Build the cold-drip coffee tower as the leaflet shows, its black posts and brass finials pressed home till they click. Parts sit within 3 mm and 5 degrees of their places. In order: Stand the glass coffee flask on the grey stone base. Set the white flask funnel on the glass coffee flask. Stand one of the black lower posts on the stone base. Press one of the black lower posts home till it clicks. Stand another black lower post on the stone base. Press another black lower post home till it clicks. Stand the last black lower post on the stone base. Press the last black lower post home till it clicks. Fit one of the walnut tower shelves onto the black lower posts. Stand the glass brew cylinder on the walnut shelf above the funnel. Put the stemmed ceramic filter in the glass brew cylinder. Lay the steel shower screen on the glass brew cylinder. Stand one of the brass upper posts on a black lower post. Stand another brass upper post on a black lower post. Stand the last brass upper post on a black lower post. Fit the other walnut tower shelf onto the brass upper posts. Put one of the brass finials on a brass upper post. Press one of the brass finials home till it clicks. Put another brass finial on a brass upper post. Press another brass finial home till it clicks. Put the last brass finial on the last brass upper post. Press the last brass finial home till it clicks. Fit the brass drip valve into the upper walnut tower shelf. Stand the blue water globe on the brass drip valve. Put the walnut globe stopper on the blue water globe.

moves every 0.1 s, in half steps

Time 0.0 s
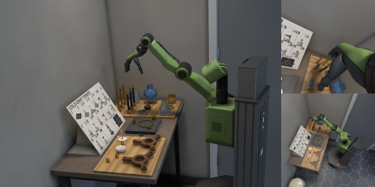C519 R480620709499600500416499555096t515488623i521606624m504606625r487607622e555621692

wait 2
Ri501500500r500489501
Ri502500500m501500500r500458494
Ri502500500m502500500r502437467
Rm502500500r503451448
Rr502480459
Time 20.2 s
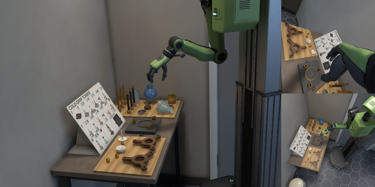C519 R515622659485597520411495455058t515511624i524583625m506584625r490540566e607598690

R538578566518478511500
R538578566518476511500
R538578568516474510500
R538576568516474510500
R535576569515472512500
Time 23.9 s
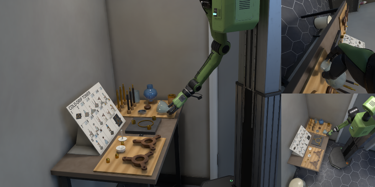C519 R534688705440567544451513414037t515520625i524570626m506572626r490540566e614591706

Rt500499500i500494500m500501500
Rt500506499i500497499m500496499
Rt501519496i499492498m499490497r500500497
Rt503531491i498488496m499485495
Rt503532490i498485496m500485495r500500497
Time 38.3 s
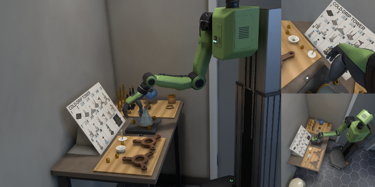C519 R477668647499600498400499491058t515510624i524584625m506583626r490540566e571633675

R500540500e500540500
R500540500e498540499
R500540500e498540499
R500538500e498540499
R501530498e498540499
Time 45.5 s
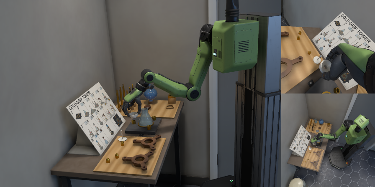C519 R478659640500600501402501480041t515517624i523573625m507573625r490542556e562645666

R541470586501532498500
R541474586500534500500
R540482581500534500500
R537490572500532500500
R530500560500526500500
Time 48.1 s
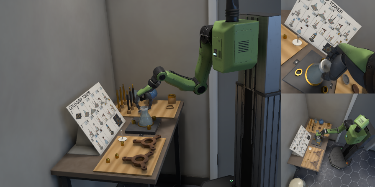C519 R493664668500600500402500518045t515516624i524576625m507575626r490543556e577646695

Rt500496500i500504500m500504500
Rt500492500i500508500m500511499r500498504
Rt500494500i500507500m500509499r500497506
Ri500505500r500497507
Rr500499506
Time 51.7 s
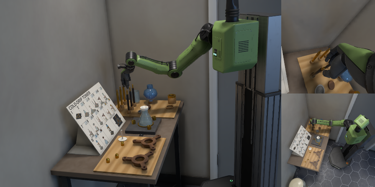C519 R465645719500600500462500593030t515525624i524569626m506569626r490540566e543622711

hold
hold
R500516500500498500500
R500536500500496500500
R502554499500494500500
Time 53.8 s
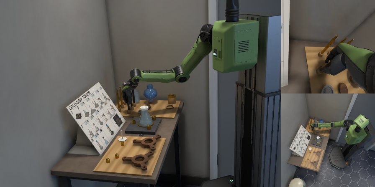C519 R466673720500600500446500584013t516536625i522564626m504564627r490540566e553630710

Ri500496500m500494499
Rt501508498i500496500m500494499
Rt501512496i500496500m501494499
Rt500513496m501493498
Rt500514495i499496500
Rt499515495
Ri499494499
R502498501
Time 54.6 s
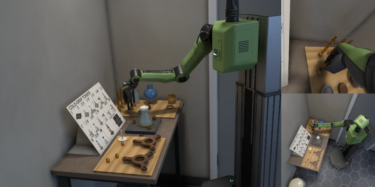C519 R466673719500600500446500584005t516541625i521562627m504559627r490540566e553630710

R502488501500504500500
R499476502500506500500
R498468499500508500500
R500466500500508500500
R502472501500506500500
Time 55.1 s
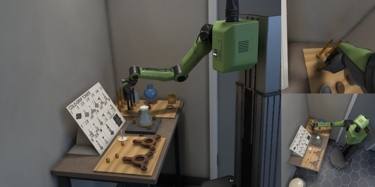C519 R466667719500600500451500587005t516541625i521562627m504559627r490540566e551629711

R502482501500504500500
R500490500
hold
hold
hold
R503492482500494500500
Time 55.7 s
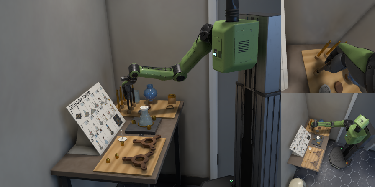C519 R466665719500600500452500588005t516541625i521562627m504559627r490540566e551628711

R504484462500486500500
R505478443499478498500
R508476430499472498500
R510474422498468499500
R512476418498466499500
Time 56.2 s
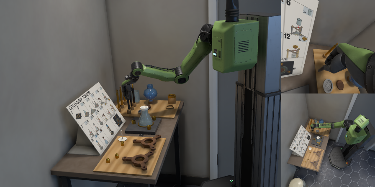C519 R468659704501600499434501575005t516541625i521562627m504559627r490540566e552632707

R512476418498464499500
R513478419498464499500
R517482422498464499500
R518484424500464500500
R519484422500464500500
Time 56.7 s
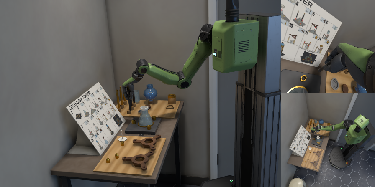C519 R472653683501600500413501549005t516541625i521562627m504559627r490540566e554637698

R521486423499466498500
R525488424498466499500
R530492425500464500500
R539498425500464500500
R544504427498466499500
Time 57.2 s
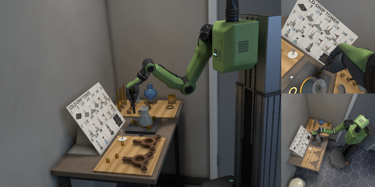C519 R480651662502600500401502517005t516541625i521562627m504559627r490540566e559643685

R555516434498466499500
R565528443498468499500
R563532459498474499500
R552534475500482500500
R537528487500488500500
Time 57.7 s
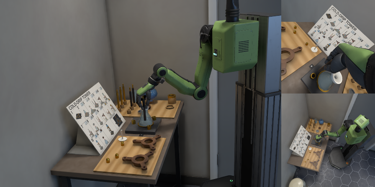C519 R495658650501600500400501491005t516541625i521562627m504559627r490540566e575649677

R525520492500492500500
R514510495
R505504497
R502502501501500498500
hold
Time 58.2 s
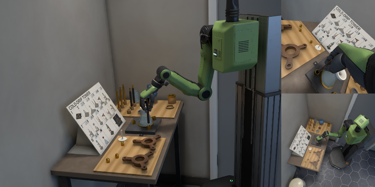C519 R499661649502600500401502487005t516541625i521562627m504559627r490540566e580650677

hold
hold
R499510498500498500500
R499520498
R500524500501498498500
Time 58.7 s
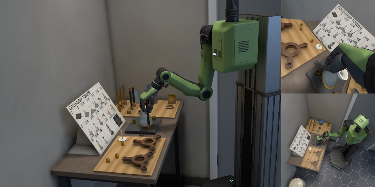C519 R499663649502600501401502486005t516541625i521562627m504559627r490540566e581650677

R500522500
R500520500
R500516500
R502510501
hold
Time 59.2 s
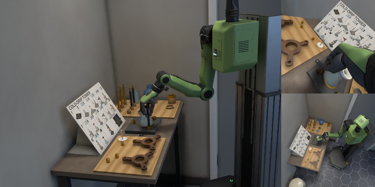C519 R499668649503600501401503486005t516541625i521562627m504559627r490540566e583650677

hold
hold
R500508500
R500516500
R501512498
hold
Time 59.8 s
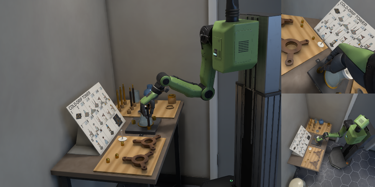C519 R499670649503600500401503485005t516541625i521562627m504559627r490540566e584650677

R500504500
hold
Rt498502499i500496499m500495498
Rt499501500i500499500m500498500
Rt500499500i500501500m500501500
Rt500499500i499503500m500503500
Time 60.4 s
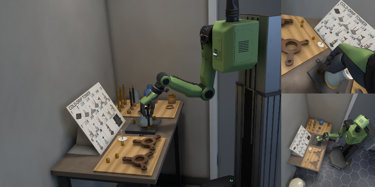C519 R499670649503600500401503485007t516538625i522562628m504559627r490540566e584650678

R500502500t500498500i499504500m500504500
R496500501t500497500i499505500m500505500
R494498500t500488499i501507499m501510499
R498492501499500504500i502503498m502505498
R500482500498500506500
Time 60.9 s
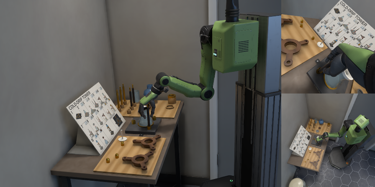C519 R498669649502600501401502486025t516529624i522569626m505569626r490540566e584650678

R502466501499502504500t499497500i502499499m501499499
R500450500i501499500m501499500
R499438498500502500500
R499434498
R500442500500502500500
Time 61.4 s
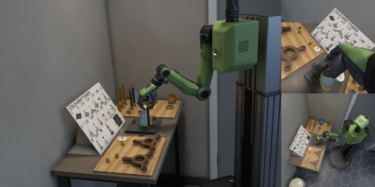C519 R498656649500600500401500487027t515526624i523568626m506568625r490540566e577649676

R502450501500502500500
R509460505501504498500
R518466511501506498500
R520472511500506500500
R516476510500504500500
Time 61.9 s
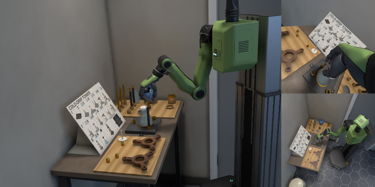C519 R501645651500600500400500491027t515526624i523568626m506568625r490540566e571648676

R509484506
hold
hold
hold
R502514501
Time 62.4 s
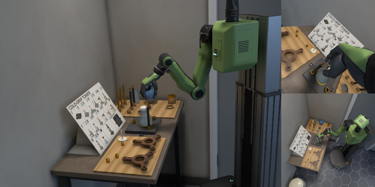C519 R502643651500600500400500492027t515526624i523568626m506568625r490540566e570648677

R502526501
R498528499
R496524499
R494524500
R494530500i501502501
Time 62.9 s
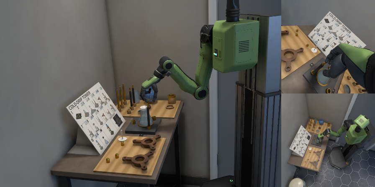C519 R501647651498600499400498492025t515526624i523564624m506568625r490540566e574649678

Ri501504501
R501526502i502507502
R501526502i502508503
Ri502509504
R501522502i502510504
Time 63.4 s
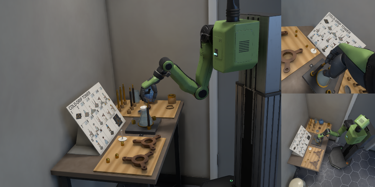C519 R501648651497600499400497492024t515526624i523562624m506568625r490540566e575649678

R501508502i502512504
R499494502i503512504
R491490495i503512503
R486490490501498498500i500501500
R486498490500496500500i498494498
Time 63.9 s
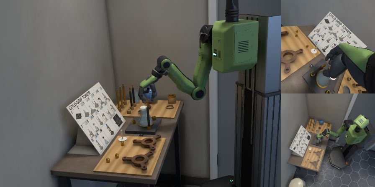C519 R499646650500600500400500491029t515526624i525573627m506568625r490540566e571648676

R488510491500496500500
R491526494500496500500i499496499
R497540497
R500546500500498500500
R502548501500498500500
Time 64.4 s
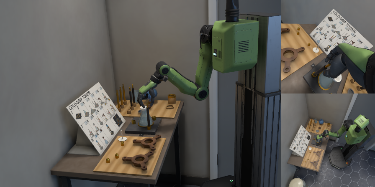C519 R498655649500600500401500488027t515526624i524567626m506568625r490540566e575649676

R502540501
R500528500
R500514500
hold
hold
Rt500504500i500495500m500495500
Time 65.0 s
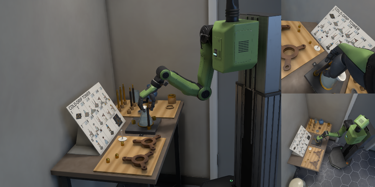C519 R498660649500600500401500488026t515526624i524567626m506567625r490540566e579650677

Rt500505500i500494500
Rt500505500i500494500m500494500
Rt500504500i500493500m500495500
Rt500504500i500494500m500495500
Rt500504500i500493500m500494500
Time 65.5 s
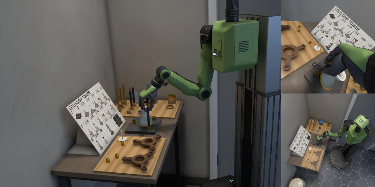C519 R498660649500600500401500488010t515533624i524557626m506558626r490540566e579650677

Rt500505500i500496500m500494500
Rt499500500i500498499m500497500
Rt500507498i499494498m500497498r500500499
Rt501512496i498492497m499495497r500500497
Rt501513496i498492497m499495497
R501496498t501513496i498491497m500494497r500500497
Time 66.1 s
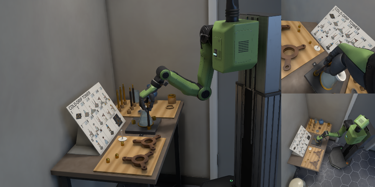C519 R498660649500600500401500488005t515535624i524555626m506556625r490540563e579650677

R500490500m500494497r500500497
R500490500t502514496m500493497r500500497
Rt502516494i497490496r500500497
Rt502518494i497489496m499492497r500501497
Rm499492496
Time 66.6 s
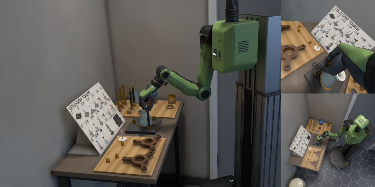C519 R498660649501600500401501488004t515535624i525554626m506555626r490541558e579650677

Rt501513496i498492497m500494497
Rt500504499i499498499m501499499r500499501
Rt500499500i500501500m501502500
Rt500498500i500502500m500503500
R501494498t500497500i500503500m500504500
R501484498t500496500i500504500m500504500
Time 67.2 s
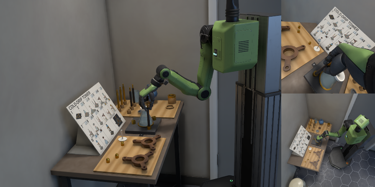C519 R498658649500600500401500488010t515532625i525557626m506558626r490540559e578649677

R500466500t500490500i499514500m500511500r500500503
R502446501500502500500t500493499i499512499r500500505
R498434501500504500500i499508499r500500505
R478438504501508498500t500499500r500500504
R456450509501512498500
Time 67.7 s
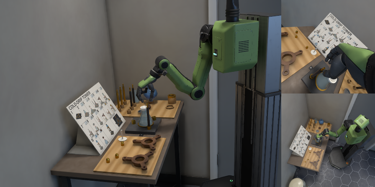C519 R496644649500600500400500491030t515524624i524570625m507569626r490540565e567647675

R443468512501512498500
R443484512500510500500i500499500
R454492508499508502500
R469494506
R484496504500502500500
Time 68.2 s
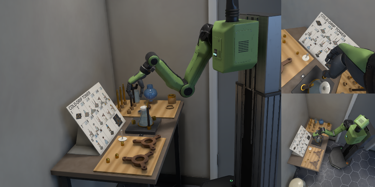C519 R483639652500600500400500500030t515524625i524569625m507569626r490540566e554642675

hold
hold
hold
B499500496
B496500485
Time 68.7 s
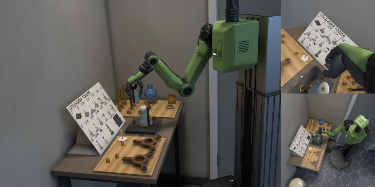C519 R483639653500600500400500501030t515524625i524569625m507569626r490540566e554641675

B491500468
R503500503500500500500 B487501452
B485501441
B483501435
R500500500 B482501434
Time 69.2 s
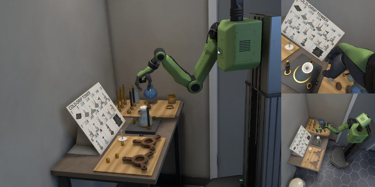C519 R497639683501600500402501522030t515524625i524569625m507569626r490540566e569642689

B483501436
B485501443
B488501454
B492500470
R497500497 B496500487
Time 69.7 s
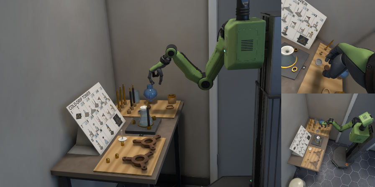C519 R514639705500600500408500538030t515524625i524569625m507569626r490540566e588642699

hold
hold
hold
hold
R487500511500502500500
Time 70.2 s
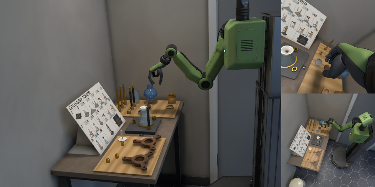C519 R513639705500600500408501538030t515524625i524569625m507569626r490540566e589642699

R468502520500506500500
R451504530500508500500
R440504540502508501500
R429504547501508502500
R424506552499510502500
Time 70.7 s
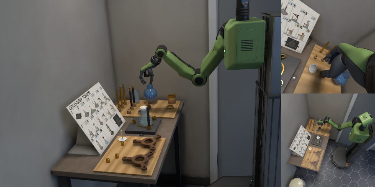C519 R497640715501600500411501545030t515524625i524569625m507569626r490540566e580636703

R421508555499510502500
R421508555501508502500
R425506555501506502500
R432508552
R442510547502504501500
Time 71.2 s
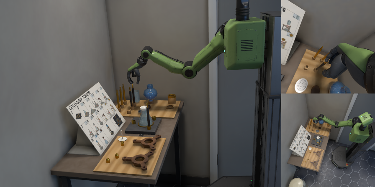C519 R477643729501600500414501550030t515524625i524569625m507569626r490540566e567624707

R452510539
R465508530
R476508520
hold
R497500503
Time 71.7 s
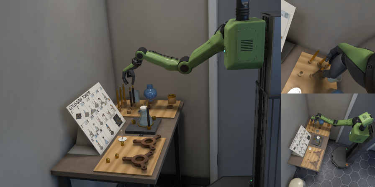C519 R470645735501600500414500551030t515524625i524569625m507569626r490540566e560616709

hold
hold
R500518500
R502538501
R502554501500500500500
R500564500
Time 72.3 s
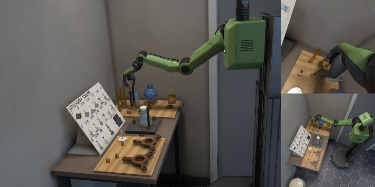C519 R470652736500600500414500551030t515524625i524569625m507569626r490540566e562618709

R500572500500498500500
R501572498
R501562498499496502500
R500552500
R500536500500498500500
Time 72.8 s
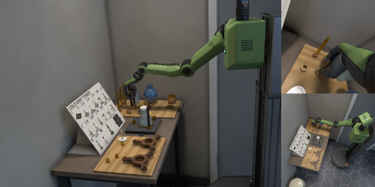C519 R470670736500600500413500549030t515524625i524569625m507569626r490540566e563621707

R500522500
R500510500
hold
hold
hold
Rt500509500i498496500m498496501
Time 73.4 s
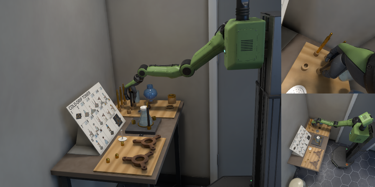C519 R470673736500600500413500549030t515524625i524569625m507569626r490540566e563621707

Rt501510500
Rt501511500i498496501m498496501
Rt502512498i499496500m499495500
Ri499496500m499494499
Rt501507499i500496500m500494499
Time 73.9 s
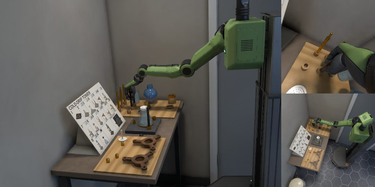C519 R470673736500600500413500549009t517539624i521563626m504562626r490540566e563621707

Rt501510498i500496500m500494499
Rt501514496i500496500m500494499
Rt500516495m500493498
Rt499515495i499496500
Rt498514495i499495499
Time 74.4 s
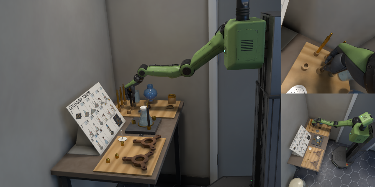C519 R470673735500600500413500549005t517541625i521562627m503559627r490540566e563621707

Rt497512495m501494498
R500500500
R500490500
R499476502
R499468502
